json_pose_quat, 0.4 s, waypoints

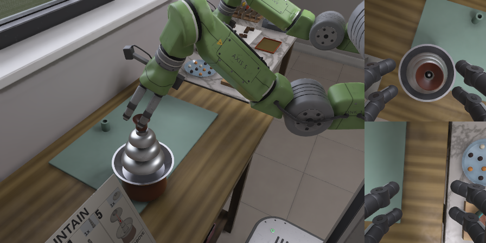R 603 -118 231, 35 5 -94, 15 -99 0, 60, tips 18 -38 147, 18 38 146, -18 38 146, -18 -38 146. L 494 392 304, 40 14 -91, 33 -94 0, 70, tips 18 43 147, 18 -43 147, -18 -43 147, -18 43 147. Base. Camera 106 842 765, 40 -65 -64, -83 -55 5
{"right": {"position": [0.603, -0.118, 0.231], "rotation": [0.014, -0.981, -0.072, -0.179], "gripper": 0.060, "thumb": [0.018, -0.038, 0.147], "index": [0.018, 0.038, 0.146], "middle": [-0.018, 0.038, 0.146], "ring": [-0.018, -0.038, 0.146]}, "left": {"position": [0.494, 0.392, 0.304], "rotation": [0.035, -0.963, -0.165, -0.211], "gripper": 0.070, "thumb": [0.018, 0.043, 0.147], "index": [0.018, -0.043, 0.147], "middle": [-0.018, -0.043, 0.147], "ring": [-0.018, 0.043, 0.147]}, "base": [0.000, 0.000, 0.000]}

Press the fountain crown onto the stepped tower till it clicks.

{"left": {"position": [0.494, 0.448, 0.321], "rotation": [0.047, -0.948, -0.260, -0.179], "thumb": [0.018, 0.042, 0.147]}}
